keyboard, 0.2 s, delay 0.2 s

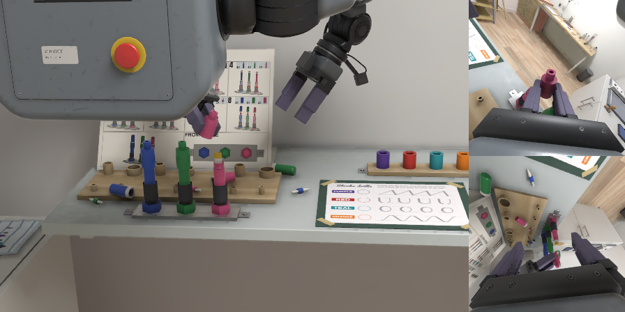R 105 422 1488, -58 79 -19, 32 0 -95, 94. L -72 435 1428, 32 44 -84, -81 -34 -48, 26. Base. Camera 621, -1 33 94, 100 4 0

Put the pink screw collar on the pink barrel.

L> d5 f8 s3 e2 l6 x8
